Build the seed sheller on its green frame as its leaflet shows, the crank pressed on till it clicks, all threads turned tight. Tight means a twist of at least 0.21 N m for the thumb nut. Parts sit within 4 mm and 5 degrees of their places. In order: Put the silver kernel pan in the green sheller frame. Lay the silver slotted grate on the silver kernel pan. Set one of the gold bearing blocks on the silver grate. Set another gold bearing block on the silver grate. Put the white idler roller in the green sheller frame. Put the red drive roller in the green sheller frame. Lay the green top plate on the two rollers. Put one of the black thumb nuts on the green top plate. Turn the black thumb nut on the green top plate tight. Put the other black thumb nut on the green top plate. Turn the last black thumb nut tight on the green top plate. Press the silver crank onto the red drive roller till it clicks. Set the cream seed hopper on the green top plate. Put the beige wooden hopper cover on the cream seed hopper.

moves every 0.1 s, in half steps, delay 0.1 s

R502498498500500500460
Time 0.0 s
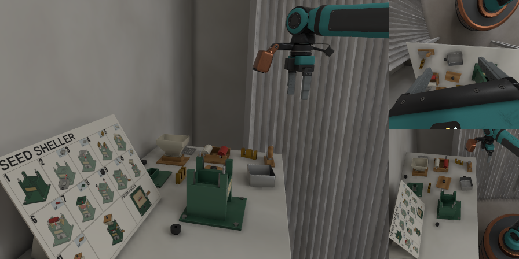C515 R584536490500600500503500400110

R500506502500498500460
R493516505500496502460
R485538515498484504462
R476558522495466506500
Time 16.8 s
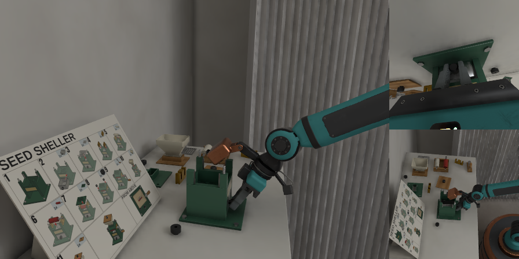C515 R527607440448584514474500403027

hold
R502496498
R508486497
R518472496
R532452503500502500500
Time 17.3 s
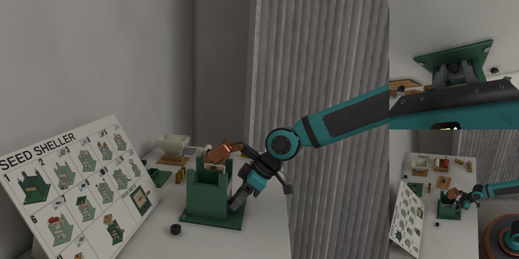C515 R528607440448584514474500403036

R545438516500504500491
R555430553496512500500
R562432592494520497500
R560440628490532495500
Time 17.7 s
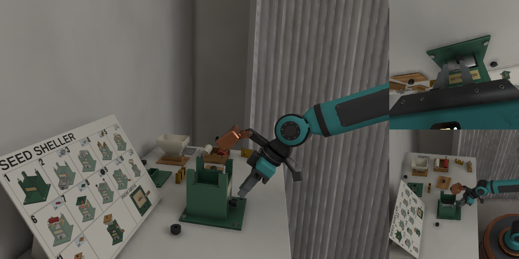C515 R535597444448584515471499404027

R551450647489542493500
R531458658489548491500
R509464662489552491500
R485470663489552491500
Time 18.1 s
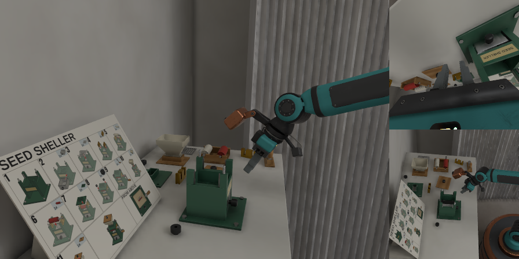C515 R542589467455587520450494413027

R465474661487552491500
R449478658487552491500
R439480655487552491500
R430482650489552491500
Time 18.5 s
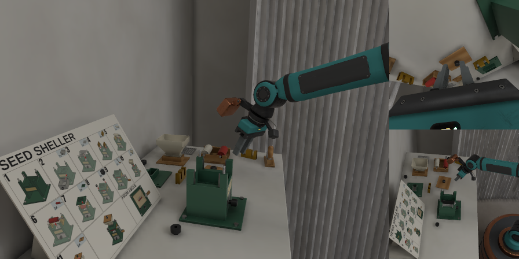C515 R535584495467591524425491434027

R424484646489552491500
R421484641489552491500
R419484639489552493500
R419484639489552493500
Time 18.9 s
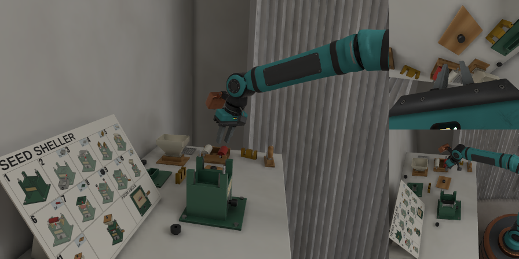C515 R524582516478594525411491456027

R419484639489550493500
R419486639489550491500
R419486637489550493500
R419492637489552493500
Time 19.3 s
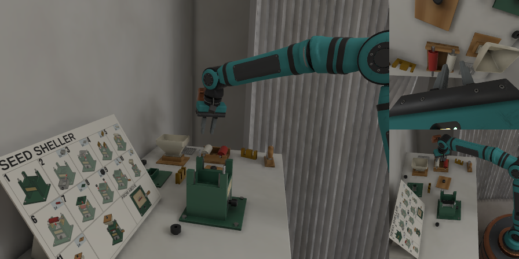C515 R511580539489597523402493484027

R419500635487550493500
R419516633489548493500
R422534627489542493500
R434560608492534495500
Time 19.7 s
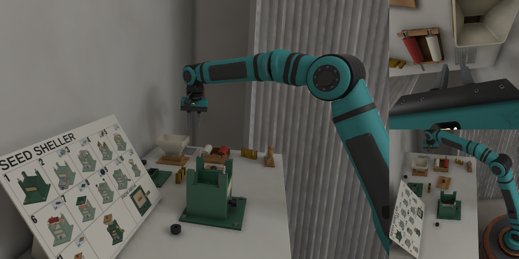C515 R498581561499599517401497513027

R448580586494522495500
R469578553498512498500
R485562527
R497534510
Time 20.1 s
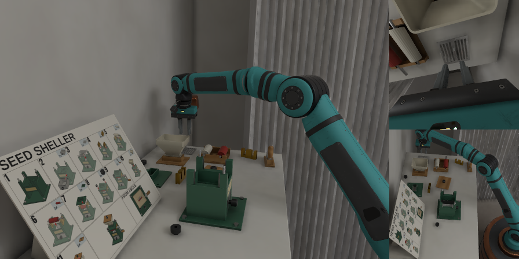C515 R489593575504599513403500526027

hold
hold
R500498498
hold
hold
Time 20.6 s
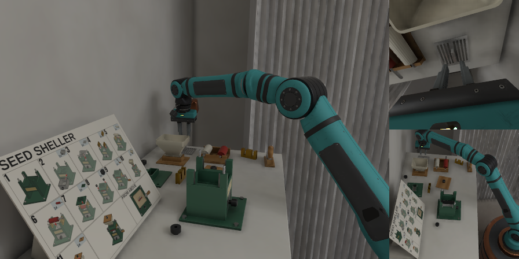C515 R489597576504599514403500526027

hold
hold
R502494496
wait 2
R502512498
R502532498
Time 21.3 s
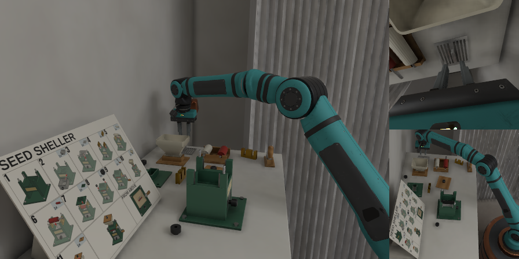C515 R489596576503599514403500526027

R502556498
R502566498
R502560498
R502546498
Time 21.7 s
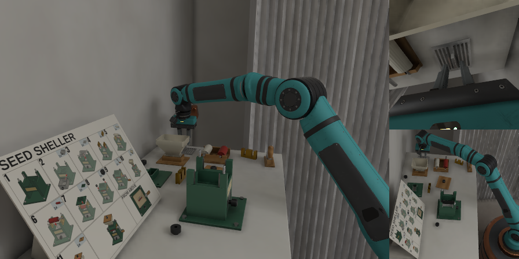C515 R489605576504599514403500526027

R502524498
hold
hold
R502496498500502500473
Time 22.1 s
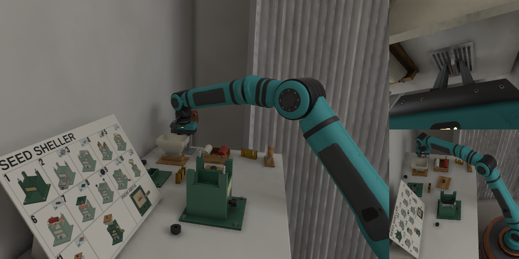C515 R489610576504599514403500526027

hold
hold
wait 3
R502482498
R502462498
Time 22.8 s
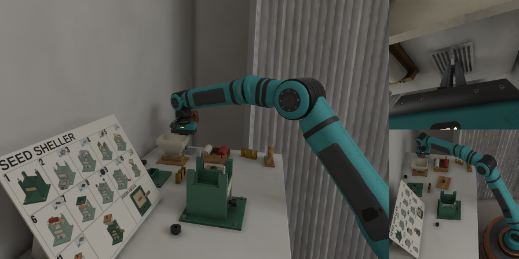C515 R489610576504599514404500527007

R503426494
R501394486
R503366470
R502352452
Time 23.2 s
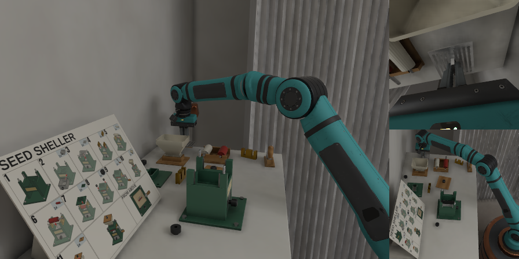C515 R489599575504599514404500527007

R505356426
R505368402498500500500
R506390376
R505410360496498502500
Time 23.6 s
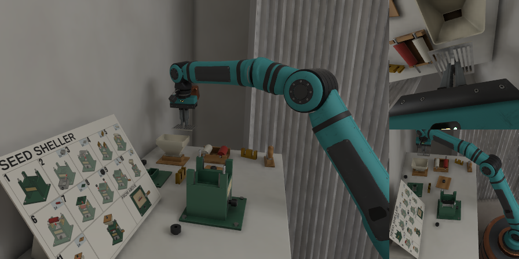C515 R489577563504599514404500527007

R508428348
R513442342496498502500
R519454339496500502500
R523464337494500501500
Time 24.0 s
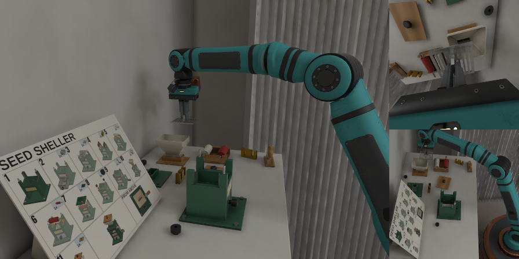C515 R490565539503599512403500526007

R527472336
R529478336
R534484334496500500500
R536488335494500501500
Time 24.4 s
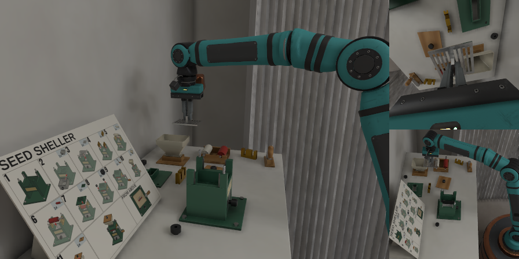C515 R494561512502599510403500526007

R540492335
R542496335
R542502335496500500500
R543506337
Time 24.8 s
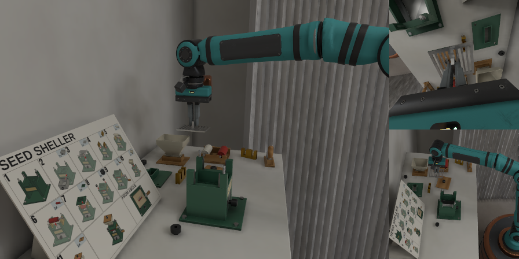C515 R500560486502600508403499526007

R543514339496500500500
R543520341
R542532351
R536540369
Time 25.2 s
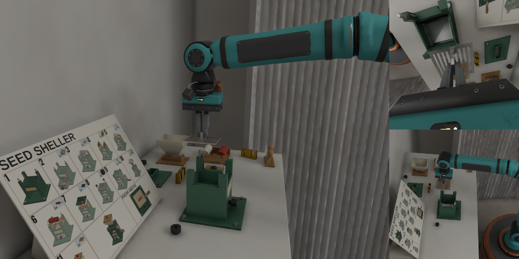C515 R507563460502600507403500526007

R529544404
R520538438
R511526469
hold
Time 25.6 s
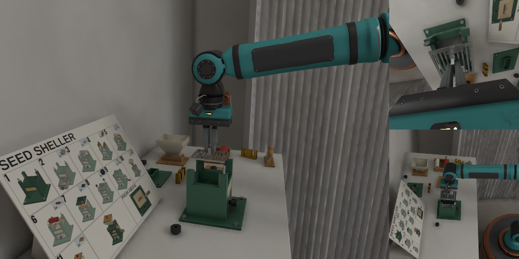C515 R511569444501600507403500526007

hold
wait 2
R502504500498500502500
R502512500
R502516500496498502500
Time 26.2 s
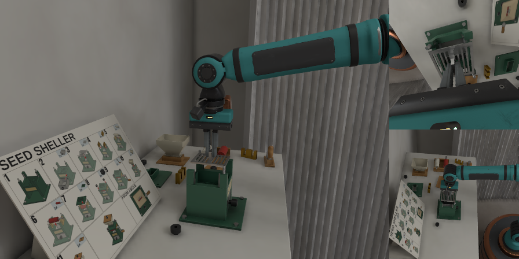C515 R511571443502600506403500526007

R502516502
R502518502500498500500
R504522500504500498500
R502534496509500493500
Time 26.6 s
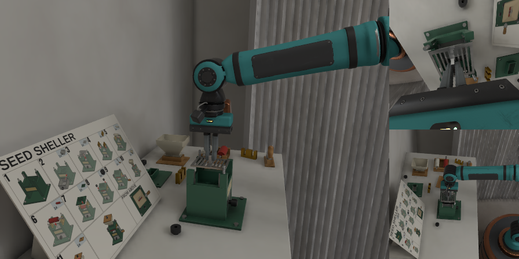C515 R511574444501600504403500525007

R502542496509500489500
R500546496507500487500
R502540498505500488500
R500530498503500492500
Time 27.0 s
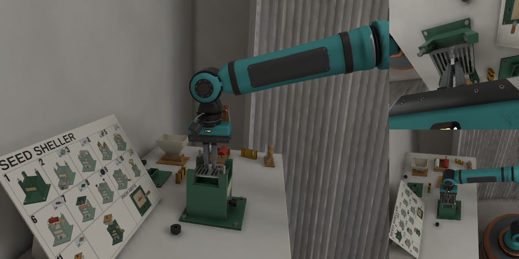C515 R511581444506599508403504525007

R498520500
R498518500502500502500
R500522498501500506500
R504530498503500510500
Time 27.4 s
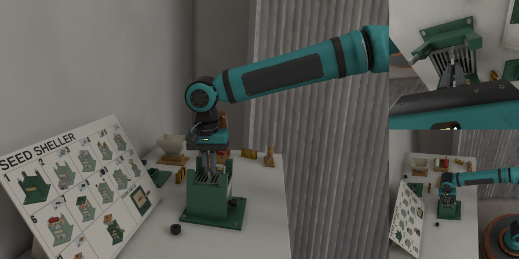C515 R511586444510599510404507525007

R504538496503500512500
R504534498
R504524498
R502512498502500502500
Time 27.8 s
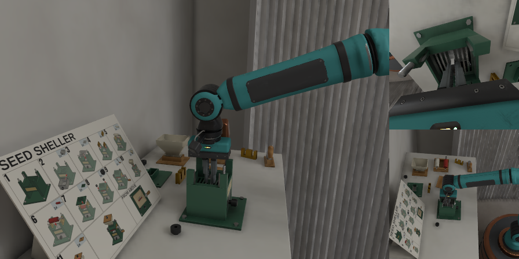C515 R511592443504599511403501525007

hold
hold
hold
hold
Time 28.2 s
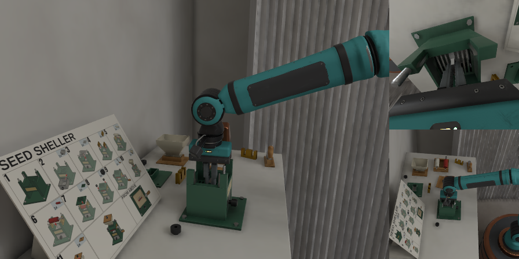C515 R511593443503599512403500525007

hold
hold
R502498500
hold
hold
R502498500500500500515
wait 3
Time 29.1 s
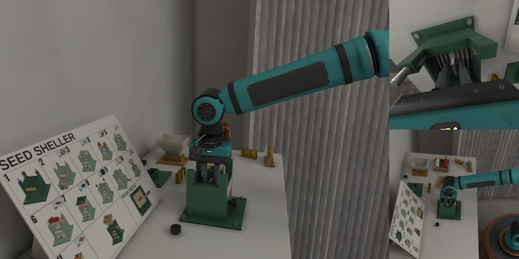C515 R512594444503599512403500526022

R500490498
R500476496
R500456496
R501436494
R501422494
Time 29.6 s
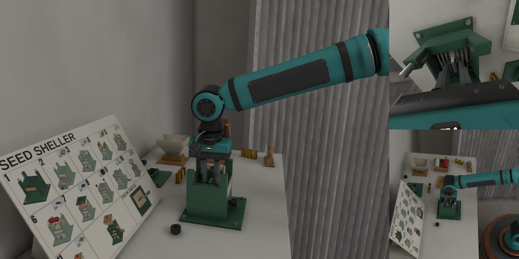C515 R511590443503599512403500525022

R501416492
R500408496504500500516
R498400500508500497500
R484396525518502496500
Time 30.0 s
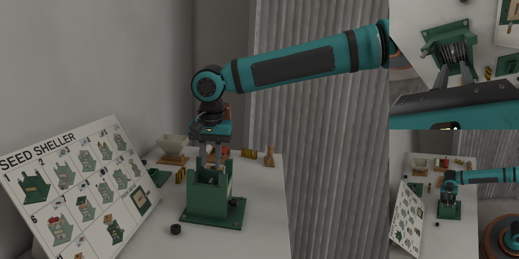C515 R511576443503599513403500525037

R464402561527502492500
R444430601533504491500
R430470630537504489500
R426512644539504488500
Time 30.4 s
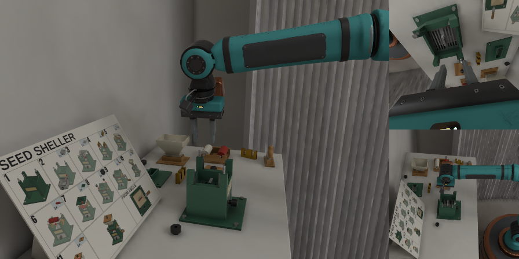C515 R505562453507596526404500527038

R426544646541502488500
R433566640541502490500
R438584631541502490500
R451600614537502491500
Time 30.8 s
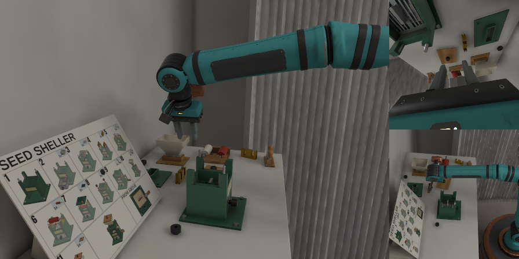C515 R493568476514588546404500529038

R463612591533502491500
R480606564525502494500
R490584537
R498556518
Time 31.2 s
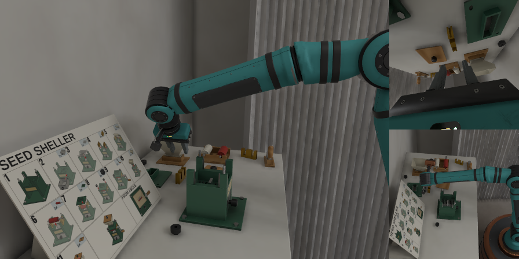C515 R487586491519578560405500530038

R501528506
hold
hold
hold
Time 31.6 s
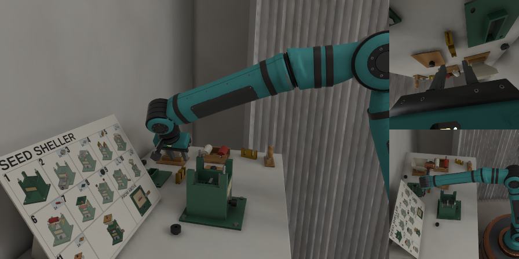C515 R487591492519577561405500530038

hold
R502510502
R503524506
R505544511
R507558515
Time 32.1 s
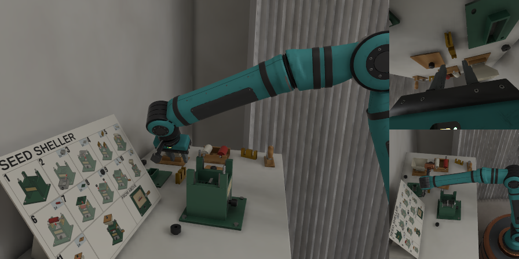C515 R487594493519577561405500530038

R507562515
R507560515
R505548511
R505534509
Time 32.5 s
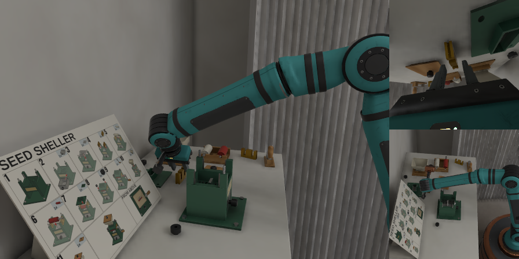C515 R488604496519577561405500530038

R504518502
R504506500
hold
R502498498500498500462
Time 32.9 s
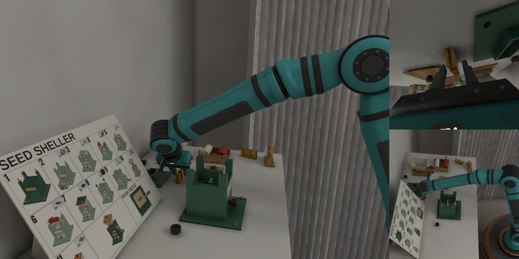C515 R488608496519577561405500530038

hold
hold
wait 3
R500482498
R500462498500498500500
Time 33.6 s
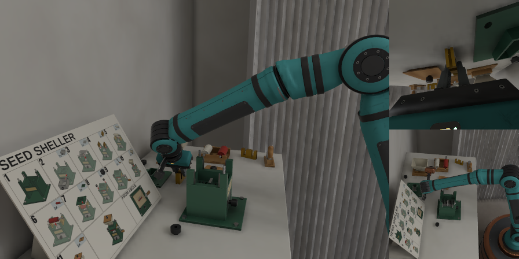C515 R489608496519577561404500530015

R497424494492488497500
R493392485486474495500
R485374470477454492500
R474370453472438493500
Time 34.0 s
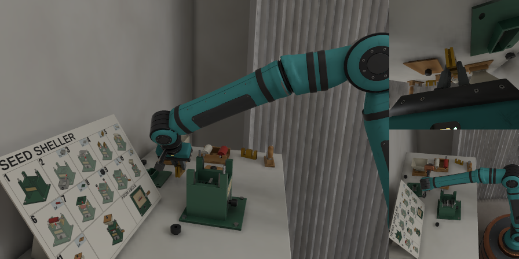C515 R488599496517579559403502524015

R463384428471428493500
R458400408472422497500
R470418387476420500500
R494430375480418502500
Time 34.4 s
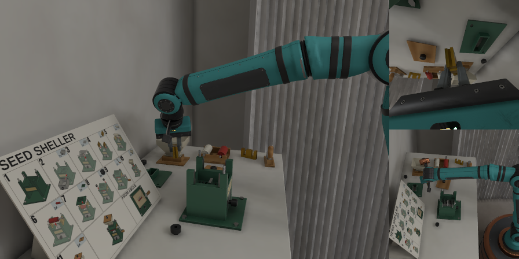C515 R483580486500587549401508487015

R524440370485418507500
R546448370491418509500
R562454373495418514500
R574460376499418516500
